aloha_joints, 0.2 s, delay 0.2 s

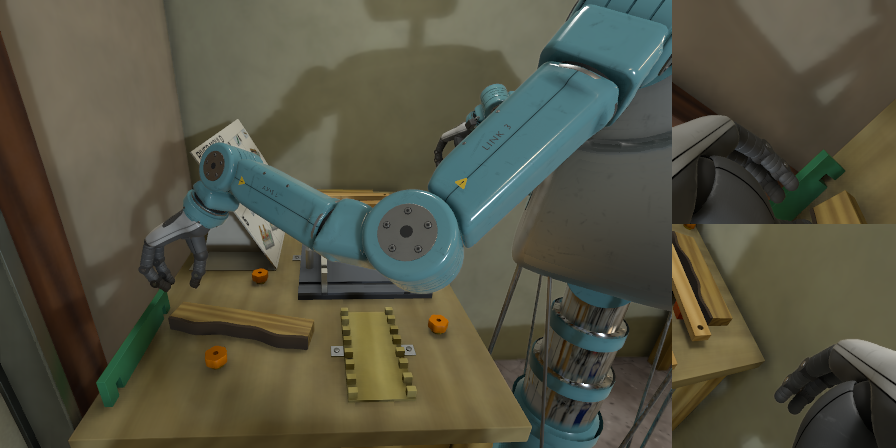R joints 32 52 -42 123 24 -86 65, 456 -275 143, 2 0 -100, 97 -26 1, 57, tips 15 11 124, 22 82 126, 4 83 126. L joints 22 42 -2 82 16 -71 42, 508 542 92, 2 1 -100, -72 -69 -2, 27, tips 15 -26 124, 21 -68 125, 4 -68 125. Torso joints 383. Base. Camera -24 745 431, 62 -67 -41, -73 -68 2
[0.387, 0.729, -0.037, 1.426, 0.286, -1.238, 0.736, 0.28, 0.015, -0.026, 0.124, 0.021, -0.068, 0.125, 0.004, -0.068, 0.125, 0.558, 0.905, -0.726, 2.148, 0.411, -1.493, 1.137, 0.59, 0.015, 0.011, 0.124, 0.022, 0.082, 0.126, 0.004, 0.083, 0.126, 0.383, 0.000, 0.000, 0.000]

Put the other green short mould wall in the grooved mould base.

[0.469, 0.783, -0.010, 1.144, 0.376, -1.076, 0.581, 0.28, 0.015, -0.025, 0.124, 0.021, -0.067, 0.125, 0.003, -0.068, 0.125, 0.558, 0.905, -0.726, 2.148, 0.411, -1.493, 1.137, 0.60, 0.015, 0.011, 0.124, 0.022, 0.082, 0.126, 0.004, 0.083, 0.126, 0.383, 0.000, 0.000, 0.000]
